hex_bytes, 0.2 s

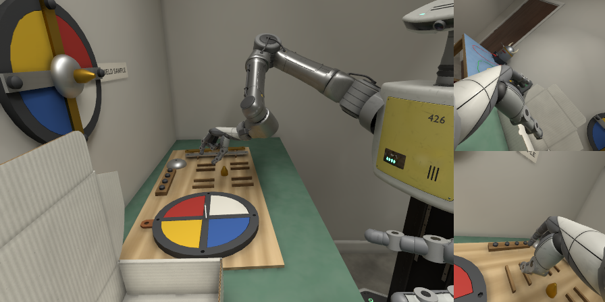R -80 322 845, -53 85 -1, -69 -42 59, 27, tips 14 20 134, 16 79 136, 7 47 80, -11 44 71. L 157 203 204, -94 -2 33, 33 9 94, 104, tips 9 10 133, 25 -112 135, 6 -113 135, -11 -113 131. Base. Camera 452, -1 34 94, 100 4 0

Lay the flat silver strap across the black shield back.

6149167D976F7AB989BA28047E98018008187FE80080080080080280E800800800800800800000800800800800800800800800800800800800800800800
